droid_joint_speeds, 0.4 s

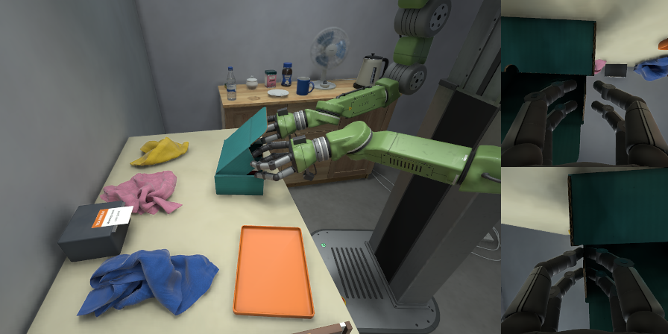R joints -25 -34 16 101 105 32 156, 486 -128 830, 95 -3 -30, 3 100 1, 0, tips 18 -6 146, 18 6 146, -18 7 146, -18 -6 146. L joints -43 -25 2 108 -57 -50 2, 464 60 833, 95 -1 -30, 1 100 -1, 24, tips 18 20 147, 18 -20 147, -18 -19 147, -18 20 147. Torso joints 705. Base. Camera 473 572 1179, 2 -82 -57, -100 -2 0

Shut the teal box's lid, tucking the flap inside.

[0.00, 0.00, 0.00, 0.00, 0.00, 0.00, 0.00, 1.00, 0.000, 0.000, 0.000, 0.000, 0.000, 0.000, 0.000, 0.000, 0.000, 0.000, 0.000, 0.000, -0.49, -0.28, 0.18, 0.42, 0.64, -0.77, -0.08, 0.81, 0.000, 0.000, 0.000, 0.000, 0.000, 0.000, 0.000, 0.000, 0.000, 0.000, 0.000, 0.000, 0.000, 0.000, 0.000, 0.000]
